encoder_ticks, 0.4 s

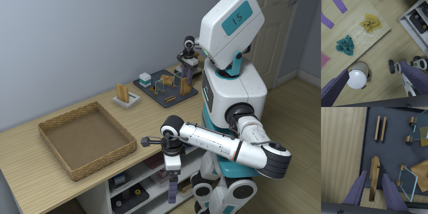R joints 96 135 -100 121 -97 87 134, 135 -561 104, 0 0 -100, 55 -84 0, 38. L joints -3 112 17 115 116 -93 29, 345 397 292, 0 0 -100, 0 -100 0, 128. Torso joints 382. Base. Camera 452 1139 1196, -7 -79 -60, -100 8 2
3137,3581,907,3428,950,3034,3569,38,2018,3319,2244,3352,3364,988,2380,128,382,0,0,2048

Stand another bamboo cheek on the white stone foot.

3134,3573,851,3417,922,2983,3572,38,2017,3319,2244,3352,3364,988,2380,128,382,0,0,2048
